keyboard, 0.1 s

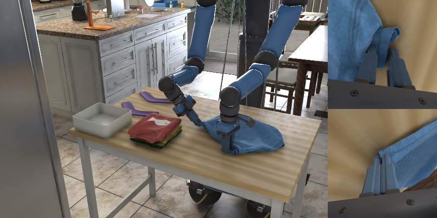R 129 694 1383, 60 79 -12, 65 -40 64, 3. L 231 709 1172, 0 100 -1, -67 0 -74, 21. Base. Camera 1505, -1 41 91, 100 3 0

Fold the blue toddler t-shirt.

R> x3 L> x4
